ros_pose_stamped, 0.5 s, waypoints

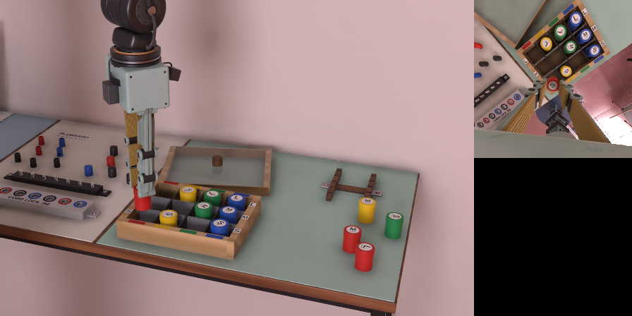R 351 377 116, 0 0 -100, 57 -82 0, 34. Base. Camera 677 -787 740, -11 89 -43, 99 13 2
pose: {position: {x: 0.3510, y: 0.3770, z: 0.1157}, orientation: {x: -0.954, y: -0.298, z: -0.002, w: 0.000}}
gripper: {position: 0.0336}
base: {forward: 0.0000, left: 0.0000, turn_left: 0.000}

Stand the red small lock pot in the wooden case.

pose: {position: {x: 0.3522, y: 0.3768, z: 0.0841}, orientation: {x: -0.953, y: -0.301, z: 0.000, w: 0.001}}
gripper: {position: 0.0308}
base: {forward: 0.0000, left: -0.0001, turn_left: 0.001}
